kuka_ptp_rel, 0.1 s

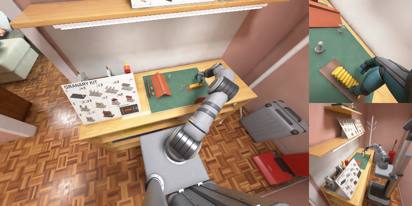R joints 58 59 20 61 14 41 -61, 509 -372 77, -7 0 -100, 100 3 -7, 45, tips 13 10 105, 18 68 105, 4 68 105. Torso joints 578. Base. Head -15 58. Camera 6 140 716, 51 -14 -85, -26 -97 0

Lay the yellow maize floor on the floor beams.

PTP_REL {A1 -0.03, A2 0.28, A3 0.00, A4 -0.12, A5 0.00, A6 -0.13, A7 -0.09}
GRIP(45.2)
